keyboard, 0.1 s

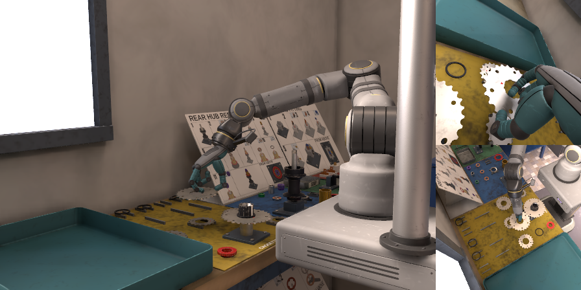R -24 252 1020, 8 99 -13, -95 4 -31, 16, tips 14 19 91, 14 58 92, 5 38 53. Camera 1147, 0 13 99, 100 1 0

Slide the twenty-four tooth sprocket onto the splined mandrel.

> d22 f1 s8 q2 x15
